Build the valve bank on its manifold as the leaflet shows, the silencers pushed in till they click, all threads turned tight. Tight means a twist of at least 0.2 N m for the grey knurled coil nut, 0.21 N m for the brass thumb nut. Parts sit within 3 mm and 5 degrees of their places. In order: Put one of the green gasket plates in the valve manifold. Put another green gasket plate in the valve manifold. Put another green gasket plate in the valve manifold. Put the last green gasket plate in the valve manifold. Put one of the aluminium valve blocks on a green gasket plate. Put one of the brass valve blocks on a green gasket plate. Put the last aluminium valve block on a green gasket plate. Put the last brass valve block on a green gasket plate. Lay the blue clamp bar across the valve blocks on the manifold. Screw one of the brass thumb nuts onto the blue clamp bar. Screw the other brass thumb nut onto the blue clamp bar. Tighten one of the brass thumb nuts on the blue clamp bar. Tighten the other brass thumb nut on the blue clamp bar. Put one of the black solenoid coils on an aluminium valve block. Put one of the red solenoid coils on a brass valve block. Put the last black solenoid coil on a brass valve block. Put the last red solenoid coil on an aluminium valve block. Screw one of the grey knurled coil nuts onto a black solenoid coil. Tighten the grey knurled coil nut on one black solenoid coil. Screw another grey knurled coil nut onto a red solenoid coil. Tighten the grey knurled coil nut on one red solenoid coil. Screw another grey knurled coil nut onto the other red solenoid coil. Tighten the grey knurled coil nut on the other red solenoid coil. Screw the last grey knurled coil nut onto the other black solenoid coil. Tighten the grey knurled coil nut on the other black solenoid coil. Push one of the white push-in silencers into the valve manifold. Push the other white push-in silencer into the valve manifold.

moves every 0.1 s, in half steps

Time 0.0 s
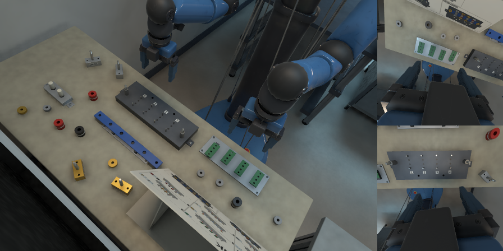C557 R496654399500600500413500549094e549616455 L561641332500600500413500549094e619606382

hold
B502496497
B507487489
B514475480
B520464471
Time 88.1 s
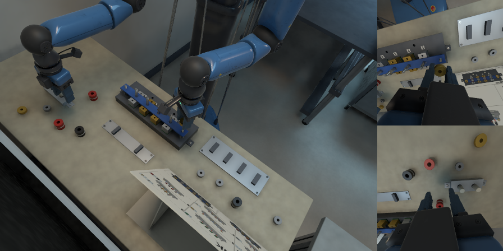C557 R419675382501600500415500553043e469615441 L519666358500600500546500411029e579617410

R402512495500508502500
R400512495500508502500
R400512495500510502500
R404514496500508502500
R410518496500508502500
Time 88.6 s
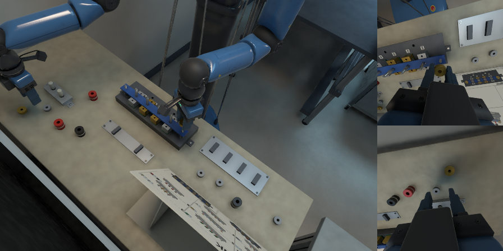C557 R389679380501600500420501560043e450609430 L519668358500600500547500412029e579617410

R432530498500506502500
R458542498500504502500
R482540498
R496528498
R502514500
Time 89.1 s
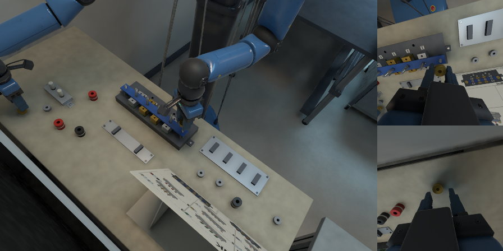C557 R378689380500600500422500563043e439602424 L519668358500600500547500412029e579617410

hold
hold
hold
hold
R499506490
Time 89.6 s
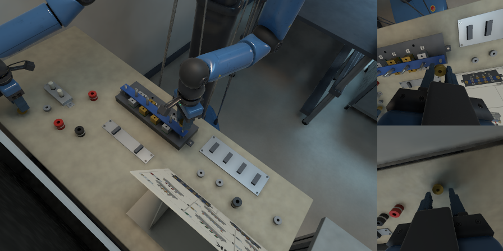C557 R379690380500600500422500563043e439602424 L519668358500600500547500412029e579617410

R499512484
R499518488
R500522496
R500520500
R500514502
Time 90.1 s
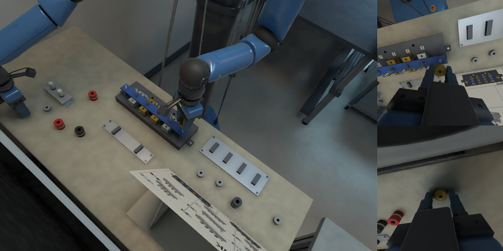C557 R378695378500600500422500563043e435597420 L519668358500600500547500412029e579617410

hold
hold
R500500500500500500476
hold
R500500500
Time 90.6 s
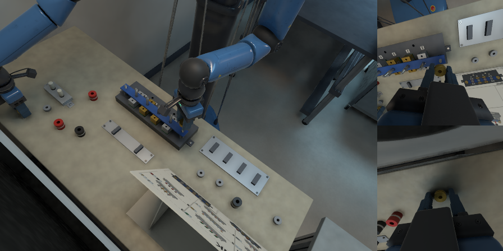C557 R378695378500600500422500563043e434597419 L520668358500600500547500412029e579617410

hold
hold
R500500500
hold
hold
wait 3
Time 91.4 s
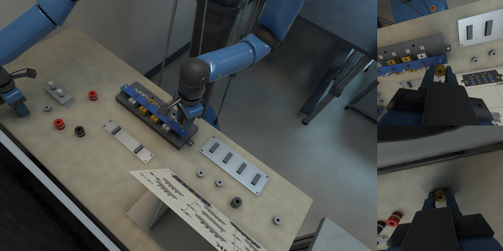C557 R378695378500600500422500563029e434596419 L519668358500600500547500412029e579617410

R500500498
hold
hold
hold
R500476500
R504454502500496500500
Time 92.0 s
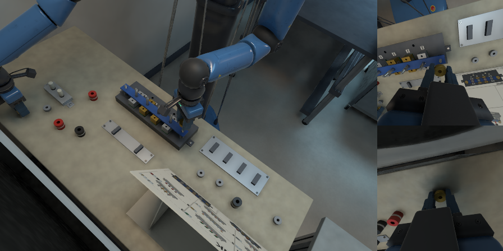C557 R378693377500600500422500563029e435598420 L519668358500600500547500412029e579617410

R520444506500480500500
R537444511500460498500
R559456517500438498500
R574470521500420500500
R582476521500412500500
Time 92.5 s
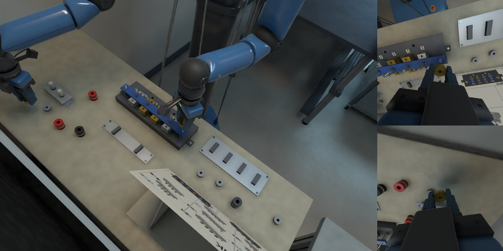C557 R388681380500600500405500531029e452609431 L519668358500600500547500412029e579617410

R582476521500412500500
R582478521500412498500
R582478523502410498500
R582478523500410500500
R582478523500412500500
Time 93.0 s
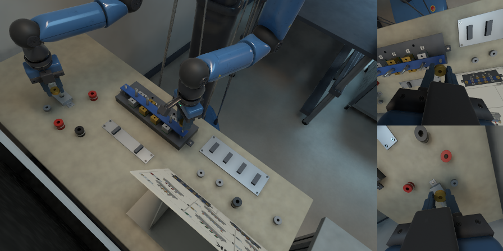C557 R413674387500600500419499442029e470616444 L519668358500600500547500412029e579617410

R582478521500412498500
R580478521500412498500
R580478521500412500500
R580476523500412500500
R580476523500412498500
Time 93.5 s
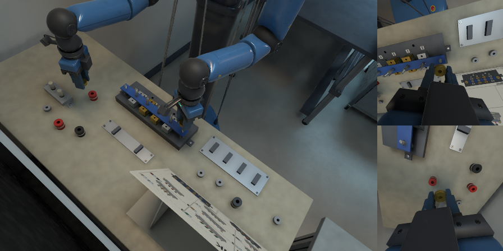C557 R435668393499600500490500401029e483617458 L519668358500600500547500412029e579617410

R580478521500412498500
R580478521500412500500
R580478521500414500500
R578480521500416498500
R572484520500420498500
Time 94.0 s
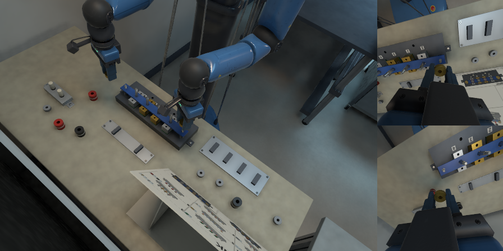C557 R457662400499600500567500425029e488615473 L520668358500600500547500412029e579617410

R557504515500436498500
R539526509500456498500
R522534504500478498500 L500500500
R508530503
R500516500
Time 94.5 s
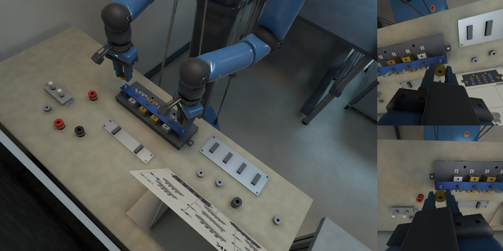C557 R467667402501600500589500454029e486613479 L520668358500600500547500412029e579617410

R498504500500500500500
hold
hold
hold
R502510498 L502508500
R502518498 L504518502
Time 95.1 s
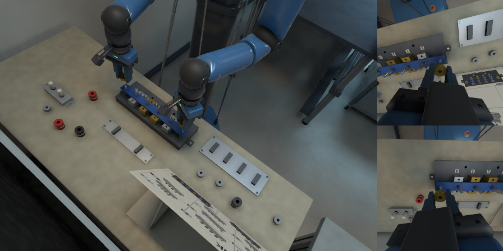C557 R466668402501600500589500454029e486613479 L520668358500600500547500412029e580617410

R502518498 L504518502
R502516498 L502514502
R500520498 L502518500
R500522500 L502524500
R500520500 L500522500
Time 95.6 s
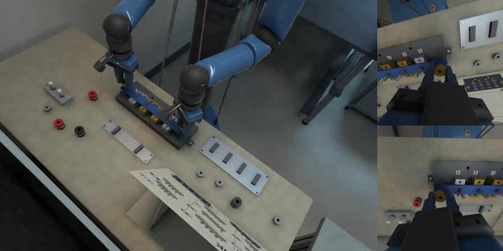C557 R467674402501600500589500454029e486613479 L520674358500600500547500412029e580617411

R500518500 L500516500
R500516500 L500514500
R500514500498508502500 L500514500500508500500
R500506500498550502500 L500508500500550500500
R500502500500594500500 L500502500500594500500
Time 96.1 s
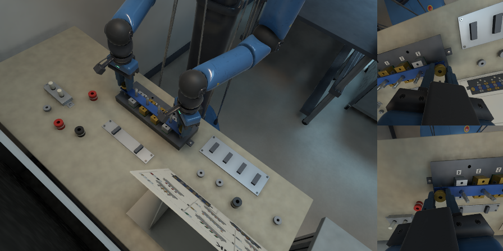C557 R467678402500600499580500440029e486613479 L520678358500600500532500405029e580617411

R500502500500612500500 L500502500500614500500
R500502500500616500500 L500502500500618500500
R500502500500620498500 L502502500500618500500
R500502500500620498500 L502502500500618500500
R500502502500618500500 L500502500500620500500
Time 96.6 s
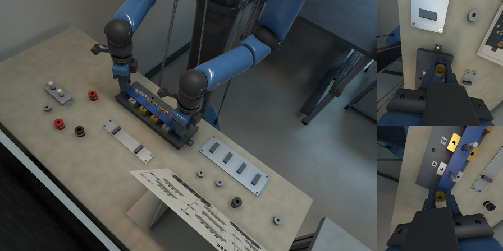C557 R467678402500600500494500400029e486613479 L520678358500600500438500421029e580617411

R500502502500618500500 L500502500500620500500
R500502502500618500500 L500502500500618500500
R500502502500618500500 L500502500500618500500
R500502502500618498500 L500502500500618500500
R500502502500618498500 L500502500500618500500
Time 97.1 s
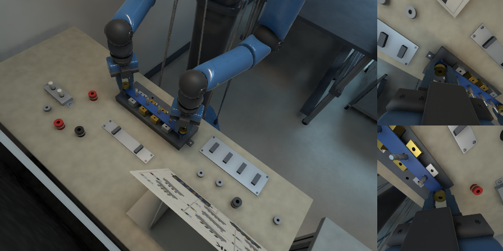C557 R467678401500600500404500472029e486613479 L520678358500600500405500532029e580617411

R500502502500620500500 L500502500500618500500
R500502502500620500500 L500502500500618500500
R502502502500618498500 L500502500500618500500
R502502502500618498500 L500500500500618500500
R502502502500618498500 L500500500500620500500
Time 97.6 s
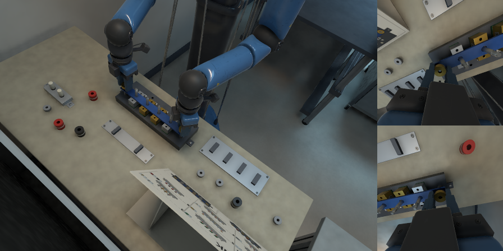C557 R467678401500600500426500567029e486613479 L520678358500600500477500597029e580617411

R502502502500618498500 L500500500500620500500
R502502502500618498500 L500500500500618500500
R502502502500618498500 L500500500500616500500
R502502502500618500500 L500500500500616500500
R502502500500618500500 L500500502500618500500
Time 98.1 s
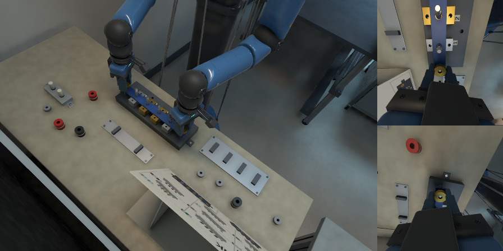C557 R467678402500600500539500592029e486613479 L520678358500600500584500554029e580617411

R502500500498618500500 L500500502500618500500
R502500500498618500500 L500500502500618500500
R502500500500618500500 L500500502500618500500
R502500500500610500500 L500500502500608500500
R500500500498568500500 L500500500500566500500
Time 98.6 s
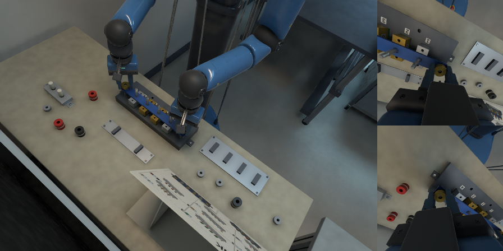C557 R467678402500600500600500507029e486613479 L520678358500600500586500449029e580617411

L500500500500524500500
hold
R500500500500500500500
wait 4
L502500500
hold
hold
R500500500500500500510 L502502500500498500510
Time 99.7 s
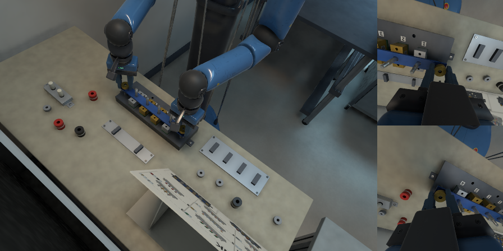C557 R467678402500600500600500497029e486613479 L520678358500600500580500441029e580617411

R500500500500490500506 L502502500500490500506
R500500500500450500500 L502502500500450500500
R500500500500406500500 L502502500500406500500
R500500500500386500500 L500500500500386500500
R500500500500382500500 L500498500500382500500
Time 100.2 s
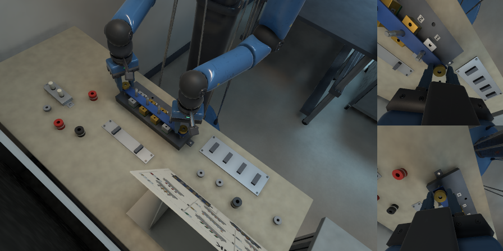C557 R467678402500600500577500563035e486613479 L520678358500600500600500508035e580617411

R500500500500382500500 L500498500500382500500
R500500500500384500500 L500500500500382500500
R500500500500384500500 L498500500500382500500
R500500500500382500500 L500500500500384500500
R500500500500382500500 L500500500500384500500
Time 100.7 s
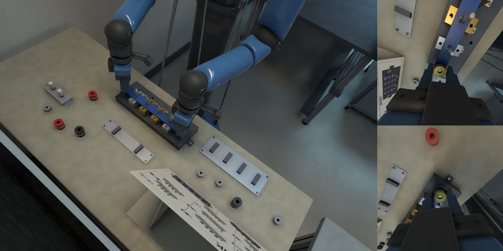C557 R467678402500600500488500599035e486613479 L520678358500600500547500589035e580617411

R502500500500382500500 L500500500500382500500
R502500500500382500500 L500500500500382500500
R500498500500382500500 L500500500500382500500
R500498500500382500500 L500498500500382500500
R500500500500382500500 L500498500500382500500
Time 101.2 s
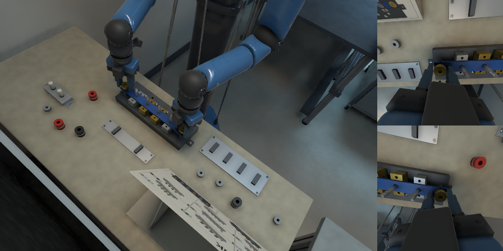C557 R467678402500600500402500521035e486613479 L520678358501600500432501573035e580617411

R500500500500384500500 L500500500500384502500
R500500500500384500500 L500500500500382502500
R500500500500384500500 L500500500502382500500
R500500500500382500500 L500500500502384500500
R500500500500382502500 L500500500500384500500
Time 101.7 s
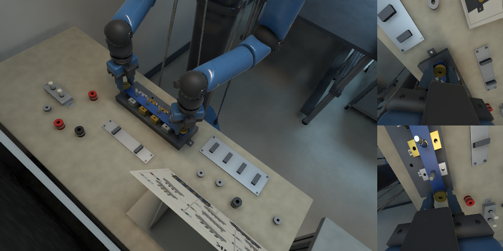C557 R467678402501600500430500428035e486613479 L520678358500600500402500481035e580617411

R500500500500382502500 L500500500500382500500
R500498502500382500500 L500500500500382500500
R500498500500382500500 L500498500500382500500
R500500500500384500500 L500498500500382500500
R500500500500384500484 L500500500500384500484
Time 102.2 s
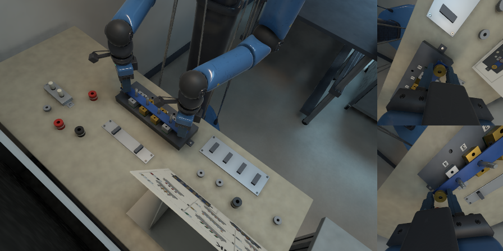C557 R467678402500600500545500410035e486613479 L520678358500600500486500401035e580617411

R500500500500382500500 L500500500500384500500
R500500500500398500500 L500500500500400500500
R500500500500482500500 L500500502500482500500
R500500500500572500500 L500500502500570500500
R500500500500610500500 L502500500500610500500
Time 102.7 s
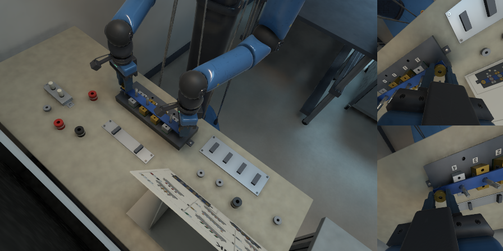C557 R467678402500600500558500419029e486613479 L520678358500600500502500400029e580617411

R500500500500618500500 L502500500498618500500
R500500500500618500500 L502500500498618500500
R500500500500618500500 L502500500500620500500
R500500502500618500500 L502500500500618500500
R500500502500618500500 L502500500500616500500
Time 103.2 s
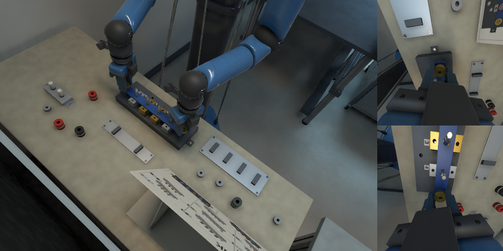C557 R467678402500600500452500412029e486613479 L520678358500600500411500455029e580617411

R500500502500618500500 L502500500500618500500
R500500502500618500500 L502500500500618500500
R500500502500618500500 L502500500500618500500
R500500502500618500500 L502500500500618500500
R500500502500618500500 L502500500500618500500
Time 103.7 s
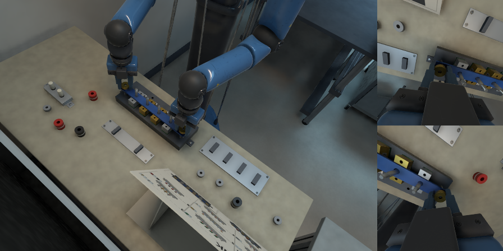C557 R467678401500600500400500495029e486613479 L520679358500600500415500552029e580617411

R500500502500616500500 L502500500500618500500
R500500502500618500500 L502500500500618500500
R502500502500618500500 L502500500500616500500
R502500502500618500500 L502500500500618500500
R502500502500618500500 L502500500500618500500
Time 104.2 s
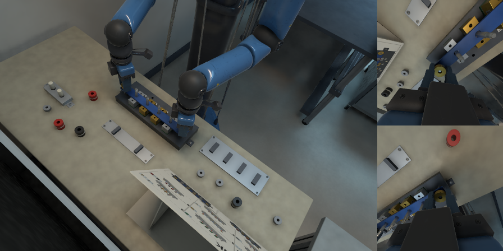C557 R467679402500600500462500593029e486613479 L520679358500600500522500598029e580617411

R502500502500616500500 L502500500500618500500
R502500502500618500500 L502500500500618500500
R502500502500618500500 L502500500500618500500
R502500500500618498500 L502500500500618500500
R502500500500618498500 L502500500500618500500
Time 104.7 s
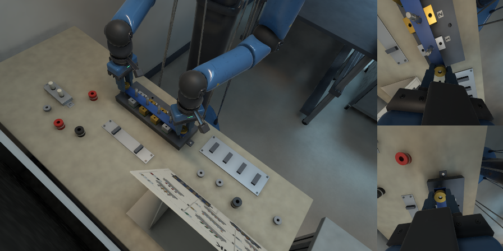C557 R467679402500600500558500581029e486613479 L520679358500600500594500533029e580617411

R502500500500618500500 L502500500500618500500
R502500500500616500500 L502500500500616500500
R502500500500608500500 L502500500500608500500
R500500500500568500500 L502500500500568500500
R500500500500524500500 L502500500500524500500
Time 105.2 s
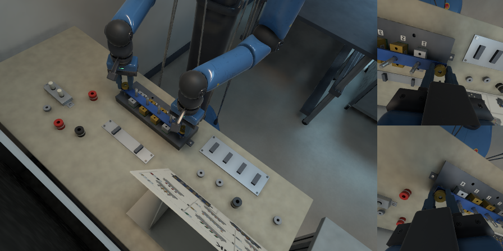C557 R467679402500600500600500499029e486613479 L520679358500600500582500442029e580617411

hold
hold
R500500500500500500510 L502500500500498500510
R500500500500490500506 L502500500500490500507
R500500500500448500500 L502500500500448500500
R500500500500406500500 L502500500500404500500
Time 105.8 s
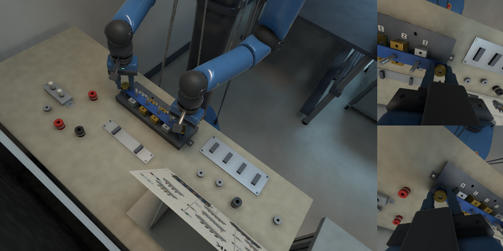C557 R467679402500600500600500506034e486613479 L520679358500600500585500447029e580617411

R502500500500388500500 L502500500500384500500
R502498500500384500500 L500498500500382500500
R500498500500382500500 L498498500500382500500
R500500500500382500500 L498500500500382500500
R500500500500382500500 L500500500500384500500
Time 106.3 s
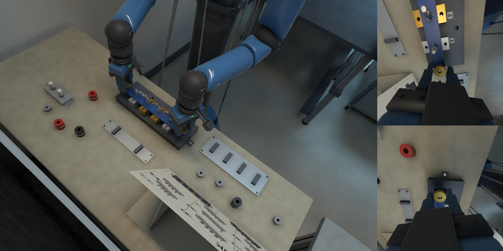C557 R467679402500600500542500591035e486613479 L520679358500600500586500551036e580617411

R500500500500382500500 L500498500500384500500
R500500500500384500500 L500498500500382500500
R500500500500382500500 L500500500500382500500
R500498500500382500500 L500500500500384500500
R500498500500384500500 L500500500500382502500
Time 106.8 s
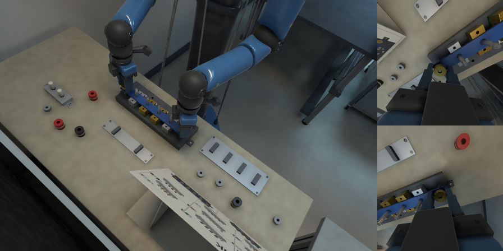C557 R467679402500600500428500570035e486613479 L520679358500600500481500598036e580617411

R500500500500384500500 L500500500500382502500
R500500500500382502500 L500500500502384500500
R500500500500382502500 L500498500502382500500
R500500500500382500500 L500498500500382500500
R500500500500382500500 L500500500500384500500
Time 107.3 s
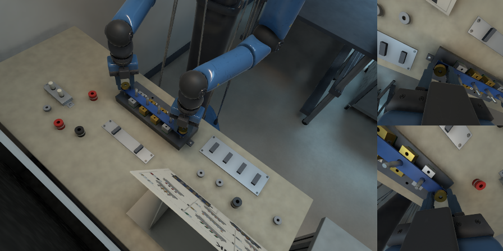C557 R467679402500600500406500466035e486613479 L520678358500600500403500525036e580617411

R500500500500382500500 L500500500500382500500
R500500500500384500500 L500498500500382500500
R500498500500384500500 L500498500500382500500
R500498500500382500500 L500500500500382500500
R500500500500382502500 L500500500500384500500
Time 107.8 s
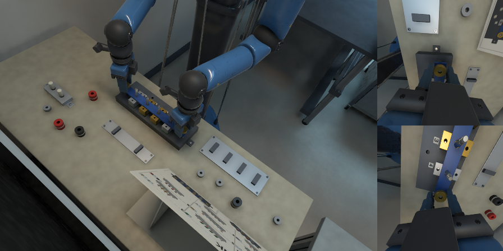C557 R467679402500600500479500402035e486613479 L520678358500600500427500431036e580617411

R500500500500384502500 L500500500500384500500
R500500502500384500484 L500500500500382500483
R500500500500382500500 L500500500500382500500
R500500500500398500500 L500498500500400500500
R500500500500482500500 L500498500500482500500
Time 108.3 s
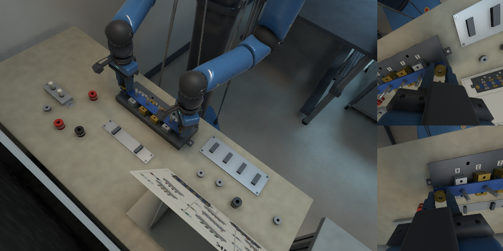C557 R467679402500600500583500444029e486613479 L520679358500600500536500407029e580617411

R500500500500572500500 L500498500500570502500
R500500500500610500500 L500498500498610502500
R500500500500616500500 L500498500498618500500
R500500500500618500500 L500498500500618500500
R500500500500618500500 L500498500500618500500
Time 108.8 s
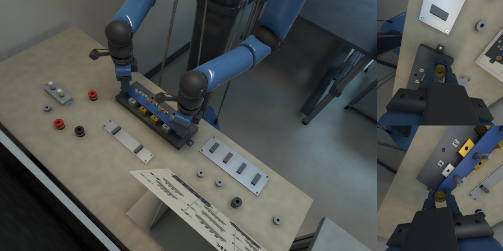C557 R467679402500600500517500402029e486613479 L520679358500600500458500409028e580617411

R500500502500618500500 L500498500498618500500
R500500502500618500500 L500500500500618500500
R500500502500618500500 L500500500500618500500
R500500502500618500500 L502500500498618500500
R500500502500618500500 L502500500500618500500
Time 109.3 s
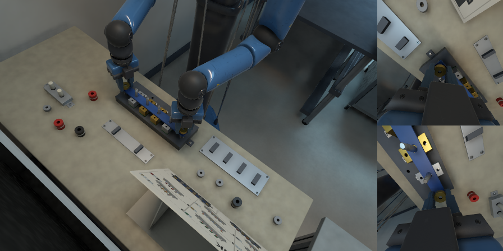C557 R467679401500600500413500452029e486613479 L520679358500600500401500510028e580617411

R500500502500618500500 L502500500500618500500
R500500502500618500500 L502500500500618500500
R500500502500618500500 L502500500500616500500
R500500502500616500500 L502500500500616500500
R502500502500616500500 L502500500500618500500
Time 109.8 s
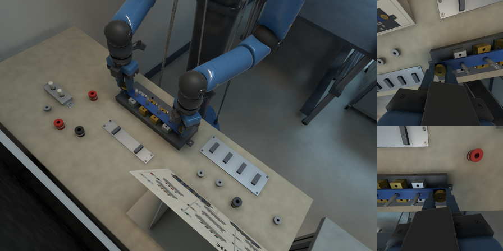C557 R467679401500600500413500549029e486613479 L520679358500600500456500590028e580617411

R502500502500618500500 L502500500500618500500
R502500502500618500500 L502500500500618500500
R502500502500618500500 L502500500500618500500
R502500502500618500500 L502500500500618500500
R502500502500616500500 L502500498500616500500
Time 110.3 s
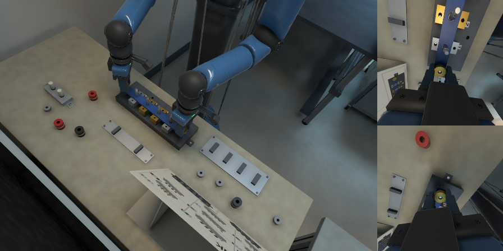C557 R466679402500600500517500599029e486613479 L520679358500600500570500571028e580617411

R502500500500616500500 L502500498500616500500
R502500500500618500500 L502500498500618500500
R502500500500618500500 L502500498500618500500
R502500500500618500500 L502500498500618500500
R502500500500610500500 L502500498500610500500
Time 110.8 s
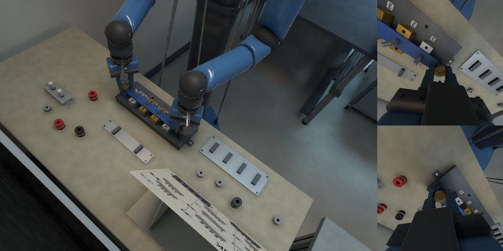C557 R467679402500600500596500527029e486613479 L520679358500600500595500467028e580617411

R502500500500568500500 L500500498500568500500
hold
R500500500500504500500
L500498498500500500500
hold
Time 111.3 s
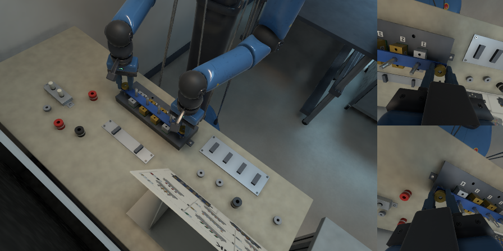C557 R467679402500600500600500497029e486613479 L520679358500600500580500441028e580617411

R500500500500498500510 L500498498500500500510
R500500500500498500506 L500498498500498500507
R500500500500490500500 L500498498500488502500
R500500500500450500500 L500500500500448502500
R500498500500406500500 L502500502500406500500
